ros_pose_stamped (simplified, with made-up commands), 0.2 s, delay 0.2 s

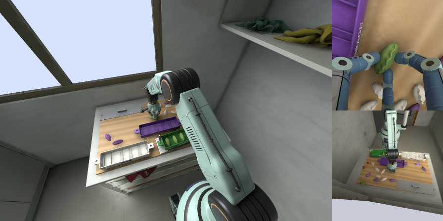R 584 94 860, -2 1 -100, 98 -20 -2, 26, tips 0 -23 146, 18 11 145, -17 11 146. Base. Camera 44 185 1552, 62 -21 -76, -32 -95 0
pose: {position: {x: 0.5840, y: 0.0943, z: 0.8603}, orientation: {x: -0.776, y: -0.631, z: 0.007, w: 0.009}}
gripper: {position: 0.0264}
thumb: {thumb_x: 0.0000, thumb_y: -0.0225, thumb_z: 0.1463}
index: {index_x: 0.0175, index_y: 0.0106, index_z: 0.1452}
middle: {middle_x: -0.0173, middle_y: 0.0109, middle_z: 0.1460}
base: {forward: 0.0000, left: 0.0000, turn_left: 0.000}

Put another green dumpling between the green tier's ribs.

pose: {position: {x: 0.5578, y: 0.0655, z: 0.8970}, orientation: {x: -0.825, y: -0.565, z: 0.011, w: 0.000}}
gripper: {position: 0.0111}
thumb: {thumb_x: 0.0000, thumb_y: -0.0152, thumb_z: 0.1428}
index: {index_x: 0.0114, index_y: 0.0052, index_z: 0.1421}
middle: {middle_x: -0.0103, middle_y: 0.0047, middle_z: 0.1424}
